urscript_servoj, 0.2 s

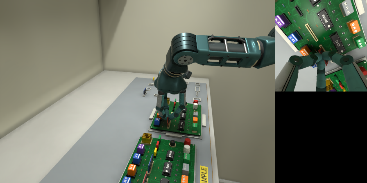R joints 0 12 81 -40 -83 -102, 471 -71 58, 3 -2 -100, -24 97 -3, 0, tips 0 -6 151, 9 5 152, -6 4 151. Torso joints 827. Base. Camera 561 524 388, 1 -92 -38, -100 -1 0
servoj([0.0029, 0.2154, 1.4153, -0.6971, -1.4435, -1.7816])
rq_move(255)
set_thumb([0.000, -0.006, 0.151])
set_index([0.009, 0.005, 0.152])
set_middle([-0.006, 0.004, 0.151])
set_torso([0.827])
set_base([0.000, 0.000, 0.0000])

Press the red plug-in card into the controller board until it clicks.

servoj([0.0108, 0.2194, 1.3628, -0.7070, -1.4125, -1.7648])
set_thumb([0.000, 0.001, 0.147])
set_index([-0.006, -0.004, 0.143])
set_middle([0.005, -0.003, 0.144])
set_torso([0.826])
